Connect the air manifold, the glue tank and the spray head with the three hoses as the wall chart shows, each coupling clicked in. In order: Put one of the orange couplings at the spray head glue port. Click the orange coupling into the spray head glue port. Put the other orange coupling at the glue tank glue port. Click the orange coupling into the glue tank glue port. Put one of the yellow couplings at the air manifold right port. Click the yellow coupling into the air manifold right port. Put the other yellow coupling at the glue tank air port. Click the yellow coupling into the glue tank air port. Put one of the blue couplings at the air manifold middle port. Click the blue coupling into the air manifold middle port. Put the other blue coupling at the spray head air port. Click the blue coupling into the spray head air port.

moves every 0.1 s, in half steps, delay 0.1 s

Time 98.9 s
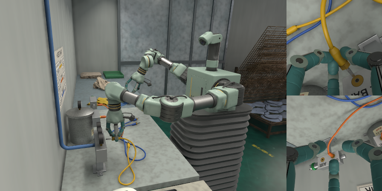C516 R479597580453588497439466428031t500476647i520511646m479511647e521540650 L467626473504600501517500401007t500519646i505494643m494495641e528574441

L489498493
L489498493
hold
hold
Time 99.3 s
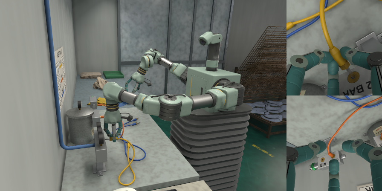C516 R479597580453588497439466428031t500476647i520511646m479511647e521540650 L464626472503600500518500402007t500518646i505494643m494495641e527573443

hold
hold
L504494499498500510500t501460468e503512492
L504490499494500521500
L504490499492500531500
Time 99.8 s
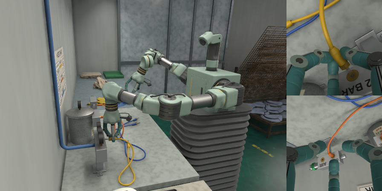C516 R479598580453588497439466428031t500476647i520511646m479511647e521540650 L464625472500600499518499402007t500519646i505494643m494495642e528574441

L504490499492500533500e523510459
L504492499492500533500e521508463
L504492499492500531500e521500466
L500494497e510500484
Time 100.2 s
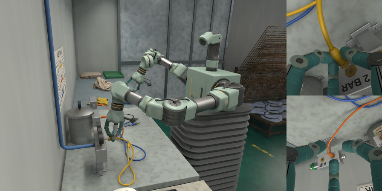C516 R479597580453588497439466428031t500476647i520511646m479511647e521540650 L464625472482598494518498402007t500519646i505494643m494495642e532576434

L495492497i482528477e502488496
L492492497e492492509
L489492496e492496512
Re496504498 L488492495e495498512
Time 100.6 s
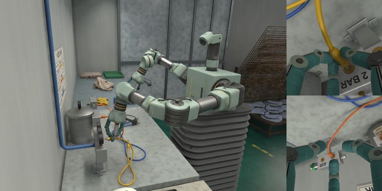C516 R479597580453588497439466428031t500476647i520511646m479511647e521540650 L463625472476597493518497402007t500518646i505494643m494494643e532575433

L488494495
L495498497500500500500t501460468i484528478m513525483
hold
hold
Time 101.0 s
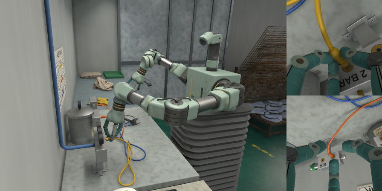C516 R479597580453588497439466428031t500476647i520511646m479511647e521541650 L461625471477597493519497402007t500518646i504494643m493494643e532575434

L497496497
hold
hold
L504498499496498517500t500477487i491515491m508513493
L515498503493494532500t500499500i499500500m501500500e526504462
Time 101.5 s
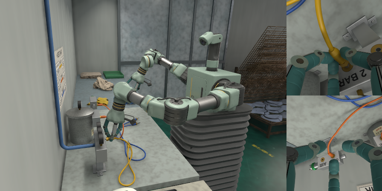C516 R479597580453588497439466428031t500476647i520511646m479511647e521541650 L461625471477597493519497402007t500518646i505494643m493494643e532575434

L529500504492492543500t500501500i501499500m499499500e535498449
L541502507494492545500t500502500i502499500m498499500e535490452
L552506511494492545500t500503499i504499499m498499499e532494460
L553506513494492542500m498499499e523502472
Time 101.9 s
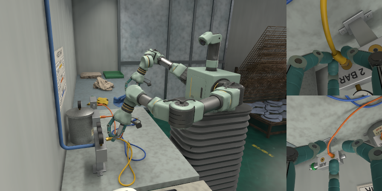C516 R479597580453588497439466428031t500476647i520511646m479511647e521540650 L466625472451586486524499403014t500521646i507492643m491492644e538574425

L539506509496494529500t500501500i502499500
Lt500499500i507498502m494498501
Lt500499500i508498503m493497502
Li509498503m493497502
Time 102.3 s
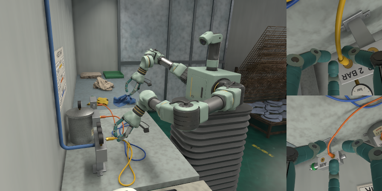C516 R479597580453588497439466428031t500476647i520511646m479511647e521541650 L470625473440579483527500404021t500522646i513490644m486491644e540575422

Lt500501500i506499502m495498502
Lt500497501i500502502m500501502
L503496500t500496501i498502501
L502496499m503502500
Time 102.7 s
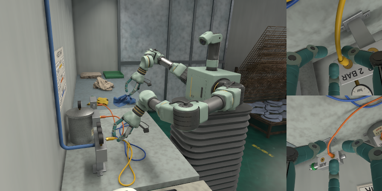C516 R479597580453588497439466428031t500476647i520511646m479511647e521541650 L470626473441579484527500404024t500520647i517490647m483490647e540574422

L499496498t500494500i495503500m505503500
Lt500494500
L499498498t500494499i496503500m504503500
L499498498t500494500i495503500m505503500
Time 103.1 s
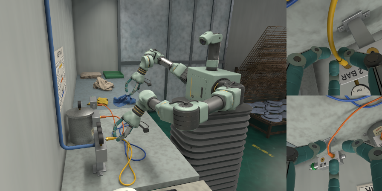C516 R479597580453588497439466428031t500476647i520511646m479511647e521541650 L470625473441579484527500404014t500515647i512493647m487492647e540574422

L496498498t500494500i495503500m505504500
Lt500494500i495503500m505504500
L496498498t500499499i494503499m505505499
L495498497i497502498m506505498
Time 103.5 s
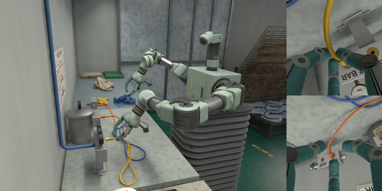C516 R480597580453588497439466428031t500476647i520511646m479511647e521541650 L470625473441579484527500404008t500512648i510494648m490493648e540575423

Lm507506498
L492498497m505504499
L490498495t500484492i481511488m518512487
L485498492t500471482i467519472m532520470
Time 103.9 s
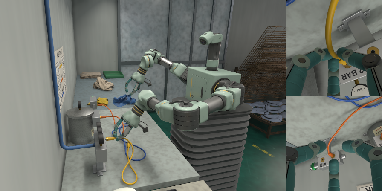C516 R479597580453588497439466428031t500476647i520511646m479511647e521541650 L469625473441579484527500404003t500513647i507496646m495495648e540575423

L479498491t500463472i460523456m539525453
L474498491i461522457
L468498488m536525456
L464496486i461522458
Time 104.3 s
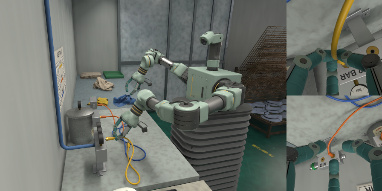C516 R480597580453588497439466428031t500476647i520511646m479511647e521541650 L468625473442580484527500404000t500511646i506496645m498494646e539575423

L461496486
L459496485
L471500491
L472498489
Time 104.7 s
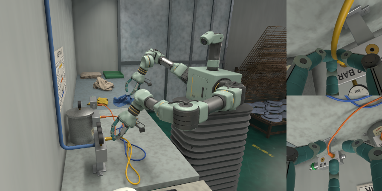C516 R480597580453588497439466428031t500476647i520511646m479511647e521541649 L465625472442580484527500404000t500511646i506496645m498494646e539575424

hold
hold
L479500491
L486500493
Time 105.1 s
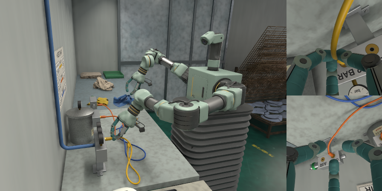C516 R480597580453588497439466428031t500476647i520511646m479511647e521541649 L465625472442580484527500404000t500511646i506496645m498494646e539575424

hold
hold
L485500495
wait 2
L495498497
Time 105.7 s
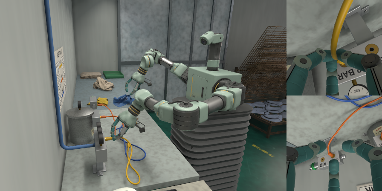C516 R480597580453588497439466428031t500476647i520511646m479511647e521541650 L465625472442580484527500404000t500511646i506496645m498494646e539575424

L503498500
L510498502
L512498505
hold
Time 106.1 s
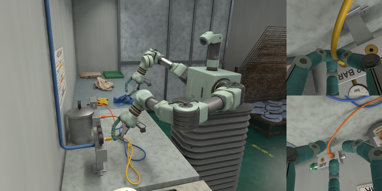C516 R479598580453588497439466428031t500476647i520511646m479511647e521541650 L466625472441579483527500404000t500511646i506497645m497494646e540575423

hold
Lt500469477i463520462m534523460
Lt500469476i463520461m535523459
Lt500467475i461521459m536524457
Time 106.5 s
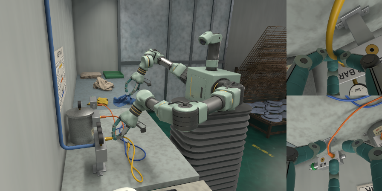C516 R479597580453588497439466428031t500476647i520511646m479511647e521541650 L466625472441579484527500404000t500509645i506498645m497495646e540575423

hold
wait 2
R505502478494502500500 Lt500468475i462520459m535523457
R504510452489506499500 L504496499t500477484i471515474m526518472
R504520418482512497500 Lt500497496i494502493m503505492
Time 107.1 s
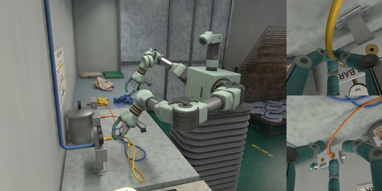C516 R479598578454589496439465429031t500476647i520511646m479511647e519540648 L466625472440579484527500404000t500509645i506498645m497495646e540575423

R504526397478516495500 L507494499t500513501i512492501m485494500
R505530380475518492500 L518480503t500515501i515490502m482493501
R506532374477520491500 L532460507t500513501i517489503m481493502
R506534374478520487500 L551438501497504500500t500506501i508495502m491496502
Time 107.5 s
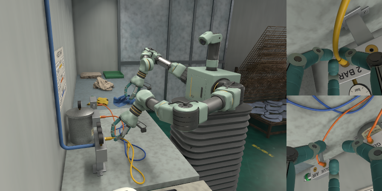C516 R479603560456589489431459441031t500476647i520511646m479511647e508537633 L468623472441579484527500404023t500522646i516491646m484490645e540573422

R504532373480520483500 L567430493492508497500t500501501i502499501m498499501e522438476
R504532373485522476500 L575436470485518492500t500498500i499501500e538436462
R504534373489522472500 L575450455478524487500e547442457
R504540375495524470500 L573464441477530483500e559452452
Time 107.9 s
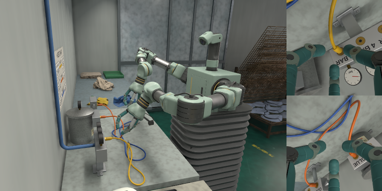C516 R480609538464592485419462455031t500476647i520511646m479511647e498537611 L479612470441579483520494402033t500524647i521488647m479488647e546562416

R501548378498524467500 L570468437476532481500e563460451
R502560388504524465500 L569468439476532481500e566460454
R501572399507524465500 L569468439474532482500
R501580418512524468500 L567470440474532482500
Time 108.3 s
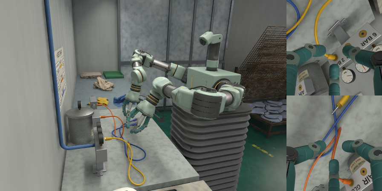C516 R480619516482598489407480468031t500476647i520511646m479511647e493543587 L491607459447583482500479402032t500524646i521488647m479488647e558555408

R502580435514522473500 L567468440477534483500
R501566455512518480500 L567468440477534483500
R501550470508512485500 L567466440479534481500
R501526486 L568468442479532481500
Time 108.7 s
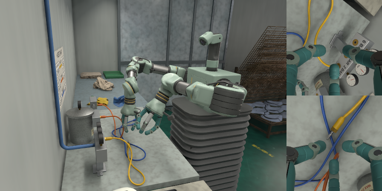C516 R480633505498600499402498480031t500476647i520511646m479511647e492552571 L503602448451585480478466409032t500524646i521488647m479488647e572550400

R502510496 L567468443479532481500
L562470447480532483500
L556472452481530484500
L544478462487524488500
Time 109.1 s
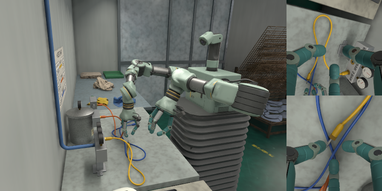C516 R481635504500600500402500481031t500476647i520511646m479511647e492553570 L514597437456587479457459420032t500524646i521488647m479488647e586548396

L532484473489516491500
L518490487495508494500
hold
hold
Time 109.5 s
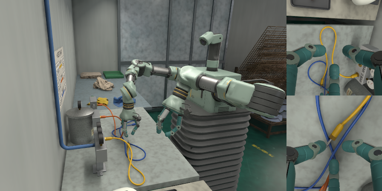C516 R481635503500600500402500481031t500476647i520511646m479511647e492553570 L519595432459589478447457427032t500524646i521488647m479488647e591548395

hold
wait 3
R501496504
R500496506 L500496506
hold
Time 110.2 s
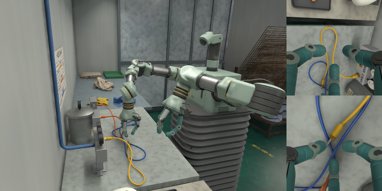C516 R480635504500600500402500481031t500476647i520511646m479511647e492553570 L519595432459589478447457427032t500524646i521488647m479488647e591548395

R501498504
hold
hold
R505514496500506500500t500496500i504503500m496503500
R509532489500510500500
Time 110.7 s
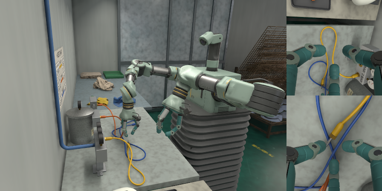C516 R480635504500600500402500481031t500476647i520511646m479511647e492554570 L519595433459589478447457427032t500524646i521488647m479488647e591547395

R514550488500512500500t500496500
R512554492500510500500
R509550498
R504542502
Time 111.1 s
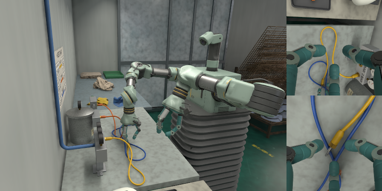C516 R482644502500600500401500488040t500472647i524514646m476514647e491559567 L519595432459589478447457427032t500524646i521488647m479488647e591547395

R503530503
R503520503
R498512501
R493510501
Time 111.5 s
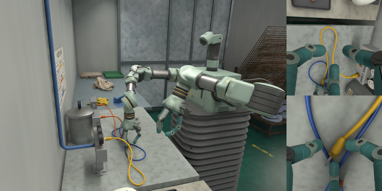C516 R482649502500600500401500488040t500472647i524514647m476514647e491563566 L519595433459589478447457427032t500524646i521488647m479488647e591547395

R487510498
R486512496
R489508493
R491506492
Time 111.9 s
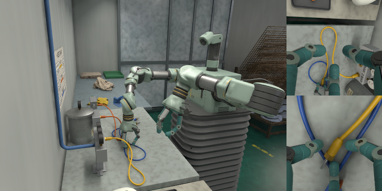C516 R480652501500600500401500488040t500472647i524514646m476514647e491565565 L519595433459589478447457427032t500524646i521488647m479488647e591547395

R498502494
R503502497
Ri502501501
Ri503501502
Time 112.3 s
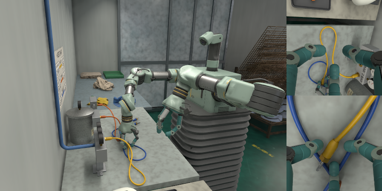C516 R479652500500600500401500488039t500472647i522514646m475514647e492566564 L519595433459589478447457427032t500524646i521488647m479488647e591547395

R504500502i504501502m501500500
Ri505501502
hold
Rt500505500i500497501m504497500
R506502500i498497501m505497500
Rt500505500i497497500
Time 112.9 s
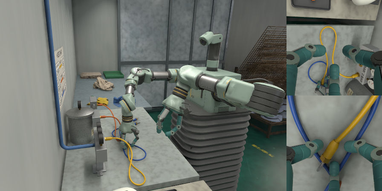C516 R479652500500600500401500488035t500474647i521514647m478513647e492566564 L519595433459589478447457427032t500524646i521488647m479488647e591547395

Rt500505500i496496500m505497500
Rt500505500i496497500m505497500
R504500502t500505500i496497500
Rt500505500i495497500m505497500
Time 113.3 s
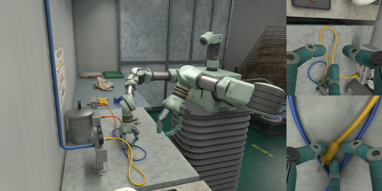C516 R480652499500600500401500488024t500480647i517510647m482510647e492566564 L519595433459589478447457427032t500524646i521488647m479488647e591547395

Rt500500499i495497500m501499500
R504502502500500500500t500509496i490494495m511493495
Rt500524487i473484481m528484481
Rt500535478i463478465m538478466
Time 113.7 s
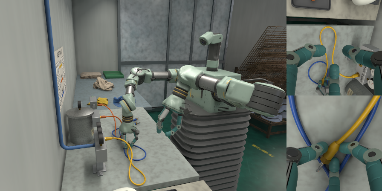C516 R480652499500600500401500488017t500482646i513509646m487508646e492566563 L519595432459589478447457427032t500524646i521488647m479488647e591547395

Rt500536474i463476461m535478464
Rt500536475i468477466m529479470
hold
R500484503500498500500
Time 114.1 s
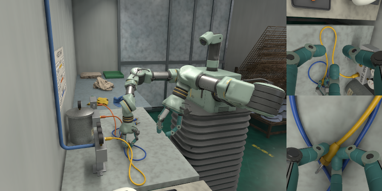C516 R480652499500600500401500488008t500483646i506508643m496507641e492566563 L519595433459589478447457427032t500524646i521488647m479488647e591547395

R500462503500492500500
R500432506500478500500
R498412513500462500500
R494410518500446500500
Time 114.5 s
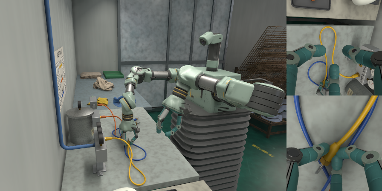C516 R480646500500600500402500481008t500483646i506508643m496508642e492560565 L519595432459589478447457427032t500524646i521488647m479488647e591547395

R490420522500438500500
R488430523500432497500
R487434524500432497500
R487438524500432497500
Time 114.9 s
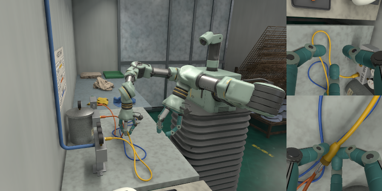C516 R478632503501600500416501446008t500483646i506508643m496508642e491556571 L519595433459589478447457427032t500524646i521488647m479488647e591547395

R485442529500432500500
R483452533500430500500
R480462538499430498500
R477476544500432497500
